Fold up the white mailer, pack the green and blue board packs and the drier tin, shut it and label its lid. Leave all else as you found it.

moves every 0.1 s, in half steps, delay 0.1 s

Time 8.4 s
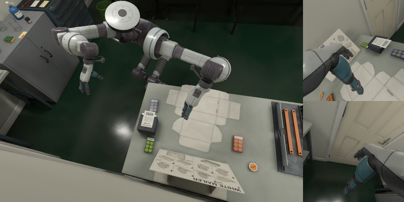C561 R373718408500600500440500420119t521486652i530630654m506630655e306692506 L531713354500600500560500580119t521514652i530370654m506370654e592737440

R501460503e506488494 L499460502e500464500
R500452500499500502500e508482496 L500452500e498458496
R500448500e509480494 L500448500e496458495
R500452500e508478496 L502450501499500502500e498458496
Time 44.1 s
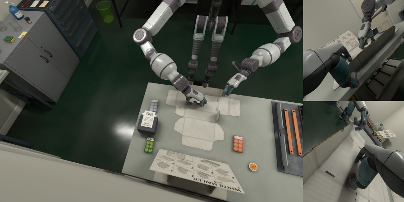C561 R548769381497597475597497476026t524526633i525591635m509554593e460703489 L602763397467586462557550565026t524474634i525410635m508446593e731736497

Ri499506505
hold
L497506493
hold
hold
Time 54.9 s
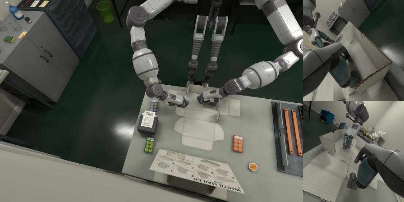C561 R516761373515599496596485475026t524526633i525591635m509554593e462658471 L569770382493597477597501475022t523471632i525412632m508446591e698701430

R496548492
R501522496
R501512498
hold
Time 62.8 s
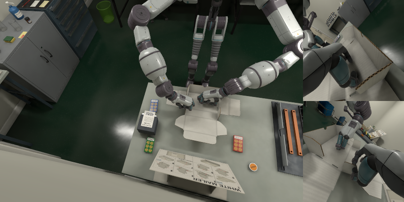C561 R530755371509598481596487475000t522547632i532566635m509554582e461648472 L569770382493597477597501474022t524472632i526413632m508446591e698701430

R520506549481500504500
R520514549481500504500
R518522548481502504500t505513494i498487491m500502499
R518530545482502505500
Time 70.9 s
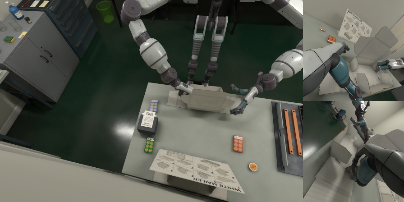C561 R534761386503592460596486476000t525548632i531565634m509556579e451648483 L601756383412543521523500597119t522545630i530340630m506340631e740702466

L441538513
L449528512499498497500
L461520508499498497500
L479510503
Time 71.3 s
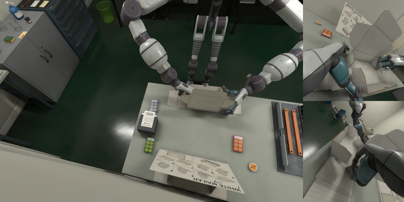C561 R534761386503592460596486476000t525548632i531565634m509556579e451648483 L590762385412544519521500598119t522545630i530340630m506340631e734700457

L491508503
hold
Lt500499501i500501501m500501501
Lt500495503i500504504m500504504
Lt500493507i500508507m500508507
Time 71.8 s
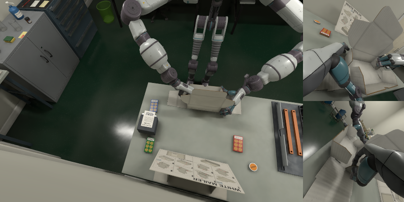C561 R534761386503592460596486476000t525548632i531565634m509556579e451648483 L589762386412544519521500598119t522544630i530341631m506340632e733699455

Lt500490509i500510509m500510509
Lt500493508i500501501m499500500
Lt500495502i500503501m500501500
Lt500491504i500506503m500503500
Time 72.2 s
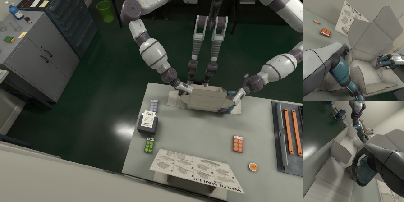C561 R534761386503592460596486476000t525548632i531565634m509556579e451648483 L590762386412544519521500598119t521535639i530347637m506346637e733699456

Lt500495501i500505503m500503502
Lt500498500i500502501
L498500499t500500501i500501500
L498500496t500499502i500501501m500501501
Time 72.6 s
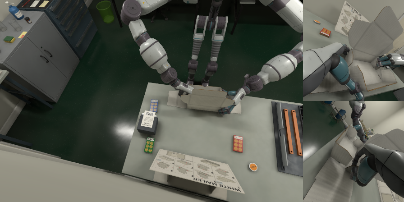C561 R534761386503592460596486476000t525548632i531565634m509556579e451648484 L589762386412544519521500598119t521531639i530352639m506349639e733699455

L497500493t500498502i500502501
L497502493t500499501i500501501
L497502493
L497502493t501502500i500498500m500499500
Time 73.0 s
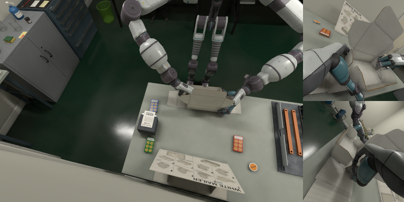C561 R534761386503592460596486476000t525548632i531565634m509556579e451648484 L589762385412544520522500598119t521531641i530353640m506350640e732700455

L496500492
L497502493t500501500i500499500
L499502494t500499501i500501501m500501501
L498506499t500497501i500502501m500502501
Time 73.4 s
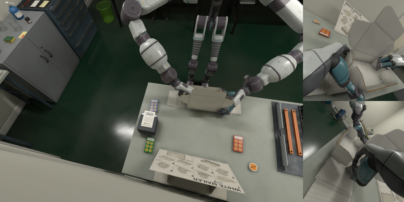C561 R534761386503592460596486476000t526548632i531565634m509556579e451648484 L588762384412544519522500598119t521533641i530351640m506349640e732700455

Lt500496502i500503502m500503502
L498504499t500495503i500503502
Lt500495503i500504502m500503502
Lt501494503
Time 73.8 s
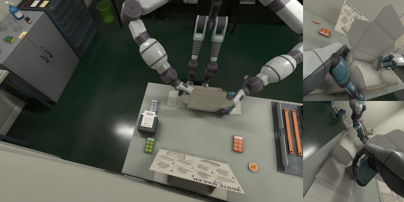C561 R534761386503592460596486476000t526548632i531565634m509556579e451648484 L588763383412544519522500598119t521530642i530354642m506352642e731701455

R500500500 Lt501494503i500503502
Lt501494502i500503502m500502501
L500500500t500494502i500505502m500502501
R500502500 Lt500493502i500506503m500503502
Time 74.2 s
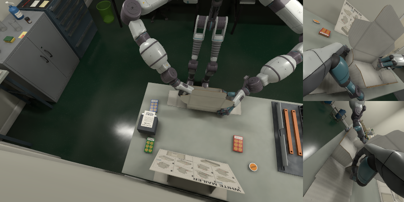C561 R534761386503592460596486476000t526548632i531565634m509556579e451647484 L588763383412544519521500598119t522525645i530356643m506355643e731701455

Lt499493502i500507503m500503501
Lt499494503i500507504m500503502
Lt499494503i500508504m500503502
Lt499493503i500508504m500503502
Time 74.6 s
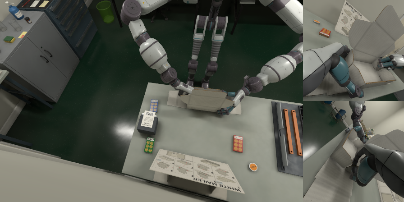C561 R534761386503592460596486476000t526548632i531565634m509556579e451647484 L588763383412544519521500598119t521521646i530359645m506358645e731700455

R501502498 L497502501t499492503i500509504m500504502
Lt499491503i500509504
Lt499490503i500510504m500504502
Lt499489503i500511504m500505502
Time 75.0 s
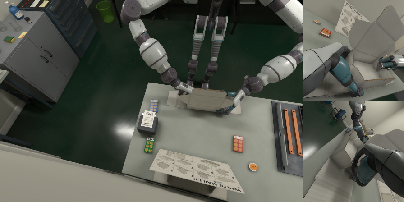C561 R534761386503592460596486476000t526548632i531565634m509556579e451648483 L589763383412544518520500598119t521518648i530362647m506361647e731700454

Lt499487503i500512505m500506502
Lt498486503i500513505m500506502
Lt498485503i499514505m500507502
Rt503507497i499492495 Lt498483504
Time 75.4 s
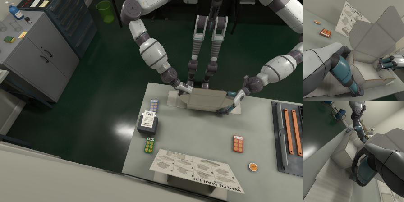C561 R534761386503592460596486475000t526548632i531565634m509556579e451648484 L589763383412544518520500598119t522517648i530363648m506362648e731700454

Rt500501500i500499500 L499502502
R504500498t500499500i500501500
R508496496
R512494493t500499500i500501500
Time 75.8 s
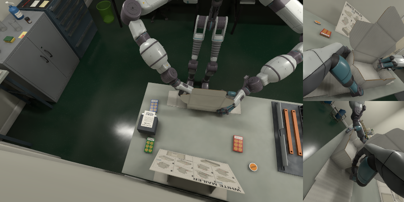C561 R535761385503592460596486476000t526545633i531566635m509556579e452647483 L589763383412544518520500598119t521517649i530363648m506362649e732700455

R516492491i500501500 Lt498484503m500508502
R517490492t500497500i501505500m500500501
R517490492t499492500i499511501m500499506
R507476500503498499500t499487500i498513501m500498509
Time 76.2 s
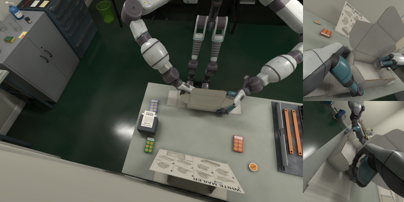C561 R538759384504592460596486476001t526541633i531571635m509556581e454645481 L589763383412544518521500598119t521517649i530363648m506362649e732701455

R488444514508498498500t498484499i496513500m500498509
R461430527514496497500t499487500i497512500m500500507
R434450538522496496500t499492500i496510500m500500505
R413488543526494493500t500498501
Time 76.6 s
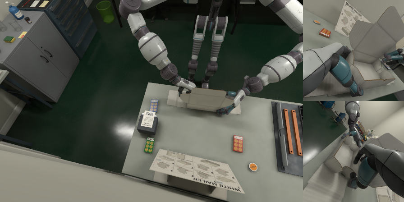C561 R531748389506595469596487477024t524525633i527587635m509554591e451636487 L589763383412544519521500598119t521517649i530363648m506362649e731701455

R403514537529492493500m500500502e465542546
R403534529529492493500t500501500e468572537
R406552522529494493500i499501500e482572519
R420568516526496493500
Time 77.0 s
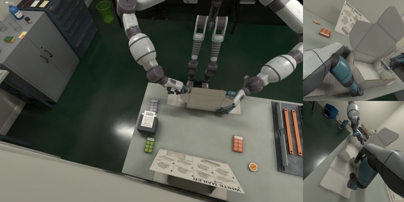C561 R512754396512599488597486479025t524526633i525590635m509554593e444647494 L588763383412544519521500598119t521517649i530363648m506362649e732701455

R443582510517496497500 Lt497485503i499513504m500509503
R467584507510498499500
R486560503
R496534499
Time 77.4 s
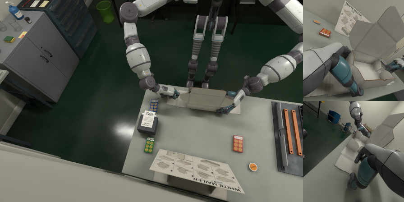C561 R504769398514599497597486479026t524526633i525590635m509554593e446658491 L588763383412544519521500598119t521517649i530363648m506363650e732701455

R500514500
hold
hold
R503508507
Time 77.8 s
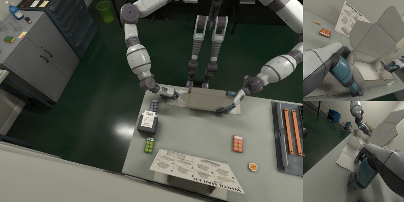C561 R503770398513599497597487479025t524527632i525590635m509554593e446658491 L588763383412544519521500598119t521517649i530363648m506363650e731701455

R507506512t500499502
R513506509
R518506502
R516508498
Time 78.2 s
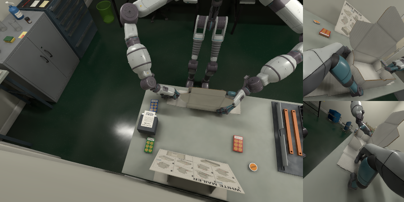C561 R505770399513599497597487479025t523527633i525590635m509554593e446658491 L589763383412544519521500598119t521517649i530363648m506363650e731701455

Rt501498502
hold
hold
R507510500t501499501 Lt498485503i499511504m500510502
R510510499t501500501
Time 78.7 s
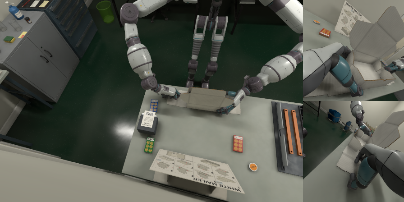C561 R506769399512599497597487479026t524525634i525590635m509554593e446657491 L589763383412544519521500598119t521517649i530363648m506363650e731701455

hold
Rt501501501
R507510500
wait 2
R510510499t501502501
R513510499t501503500
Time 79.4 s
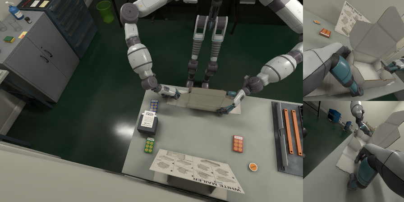C561 R507769399512599497597487479028t524524634i525590635m509554593e446657491 L589763383412544519521500598119t521517649i530363648m506363650e732701455

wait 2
Rt500504500
hold
Rt500505499
R508500498500500493500
R508490496498502489500t500506499
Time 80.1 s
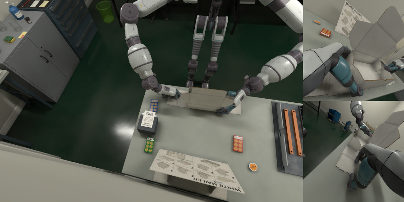C561 R507769399512599497597487479027t524524634i525590635m509554593e446658491 L589763383412544519521500598119t520517649i530363648m506363650e732701455

R508484496497502483500
R507480497496502481500t500507498 Lt500486503
R507478500496500478500
R508476498494500477500t500507497
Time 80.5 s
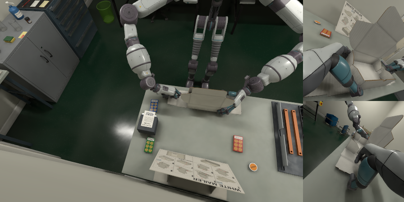C561 R507766398523597495595476478028t524524635i525590635m509554593e444662495 L589763383412544519521500598119t520517649i530363648m506363650e732701455

R511476498494500479500t500508497
R518474495495500482500 L492504502
R528470494t500507498
R537470491
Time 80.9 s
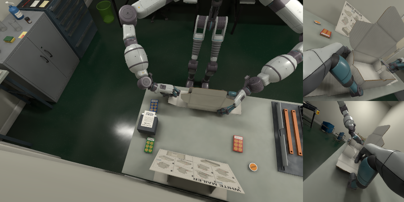C561 R509758398536593491591463479025t524526632i525590635m509554593e442664499 L590763383412544519521500598119t520517649i530363648m506363650e732701456

R548474489502498504500e509472479
R557482487503498509500e514464468
R563492484503500514500
R554504488504500515500t500500503
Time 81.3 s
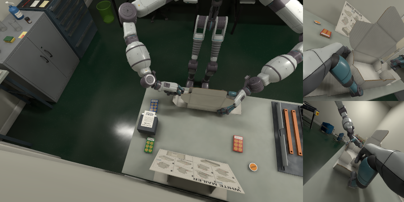C561 R518753396531595493592468479020t524532630i525590635m509554593e445657493 L590763383412544519521500598119t520517649i530363648m506363650e732701455

R510514499t500497504
R462522511501500498500t500495504
R433528518497500493500t500492505
R426534521498500492500t500489506
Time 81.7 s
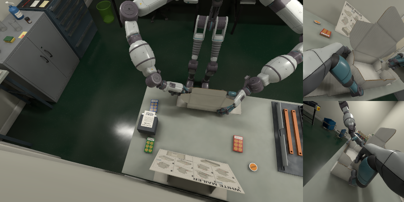C561 R517754396527596494594472479016t524535629i525591635m509554593e444657495 L589763383412544519521500598119t521517649i530363648m506363650e732701455

R432538519500500493500t500488507
R440536515500500493500t501492504
R461544508t500498500
R488556504t500502498
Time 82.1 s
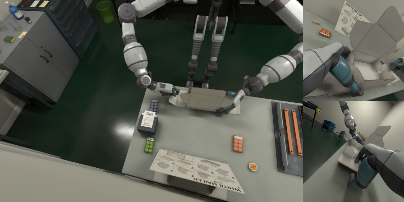C561 R503761400532595493592468479029t524522636i525591635m509554593e442664500 L588763383412544519521500598119t522518649i531363649m507363650e731701455

R512544501
R523518494t500503498e509504482
R543506490
R555500486498500499500 Li499510503
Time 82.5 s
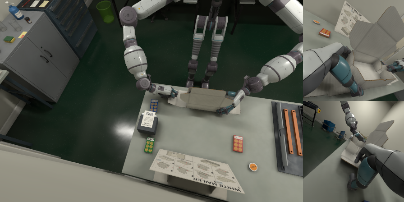C561 R507767399531595493592468479026t524525634i525591635m509554593e444666496 L588763383412544519521500598119t522518649i530363649m507363650e731701455

R548476489495502497500
R533448493492502497500 Lt499489503i499508503m499507502
R522432496489504498500 Lt499496501i499502501m500502501
R527432496488504499500 Lt499500500i500499500m500499500
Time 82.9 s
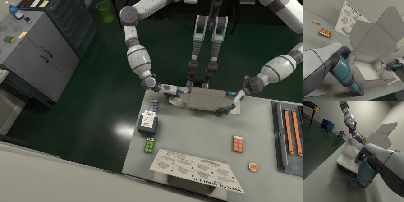C561 R515760397531594489592467479026t524526633i525591635m509554593e442662498 L589763383412544519521501598119t522518649i531363648m507363650e731701455

R536440493489504498500 Lt500500499m500499499
R545446489489504498500 Lt500501499i500500499
R553454489488504497500 Lt500501499m500500499
R557458490487504498500e500482500 Lt498502499i500500499m499498498
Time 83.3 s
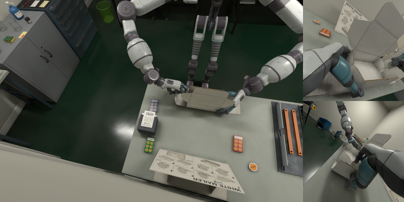C561 R523748396532593480591464479026t524526633i525591635m509554593e441658501 L589763383412544519521500598119t522520647i531359646m507361649e731701455

R562468491487504501500 Lt498502499m499498498
R568476488486504503500 Lt498501499i500501500
R570492489486506503500 Lt499500499
R567500489487506506500 Lt500499500i500503501
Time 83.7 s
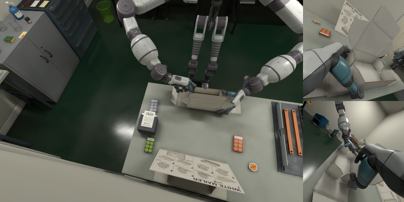C561 R536741393530591471591463480026t524526633i525591635m509554593e442655498 L588763383412544519521500598119t521523646i531357645m506359647e731701455

R560514492489504512500
R554526495493504517500 Lt500498500
R529538500501502524500
R502544504504500529500 Lt500497501i499503501
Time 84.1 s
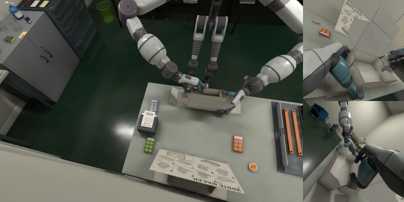C561 R548745392520591464593471479025t524526633i525591635m509554593e449647487 L588763383412544519521500598119t521523645i531358645m506359647e731701455

R493536503504500522500 Lt501497501
R499526502 Lt502497501i500504501
R502512501 Li500503502
R500504500 Lt501497501i500503502
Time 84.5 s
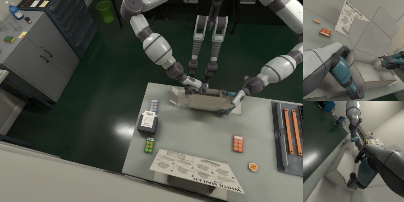C561 R547752392509594466596483478025t524526633i525591635m509554593e454640481 L589763383412544519521500598119t522522645i530358645m506359647e731701455

hold
Lt501498502i500504502
Lt500498502i500504502
Lt500497502i500504502
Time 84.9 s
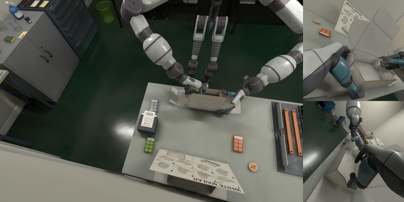C561 R547752392509594466596483478025t524526633i525591635m509554593e454640481 L588763383412544519521500598119t523523646i530358646m506359647e731701455

R501498503
R502496504
Lt500495501i501504501
hold
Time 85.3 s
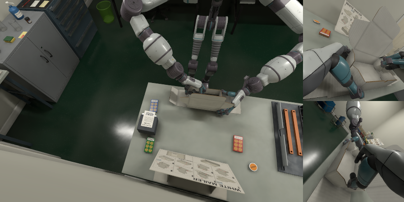C561 R548752392509594466596483478025t524526633i525591635m509554593e454639481 L588763383412544519521500598119t522523646i530359646m506359647e731701455

hold
hold
R462486506507498493500
R426476513513496487500 Li500502501
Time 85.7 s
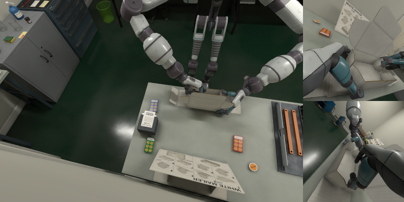C561 R547751393509594467596483478025t524526633i525591635m509554593e452640483 L588763383412544519521500598119t522522646i531360646m506359647e731701455

R401480518518496483500 Li499502501
R398496519518494483500
R401508516518494483500 Lt499497501
R403516515518496483500
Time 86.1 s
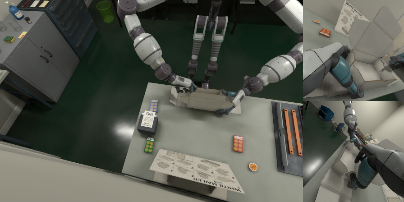C561 R527748397521596479595475479025t524526633i525591635m509554593e443649496 L588763383412544519521500598119t522521646i530359646m506359647e731701455

R407524517520496484500
R415530520517496485500
R446522512510496492500
R481508504504498498500 Lt500498501
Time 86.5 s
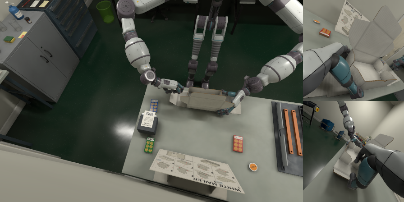C561 R509754401532594492592467479025t524526633i525591635m509554593e441657500 L588763383412544519521500598119t521521646i530359646m506359647e731701455

R501500498
hold
hold
hold
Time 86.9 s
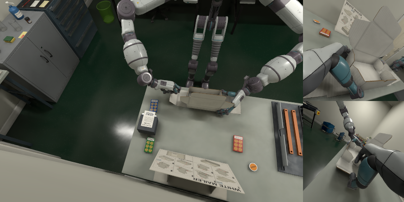C561 R509754401532594492592467479025t524526633i525591635m509554593e441657500 L589763383412544519521500598119t522522646i530359646m506359647e731701455

R498524499
R498550499
R501564498e511530481 Li500503502
R508556496
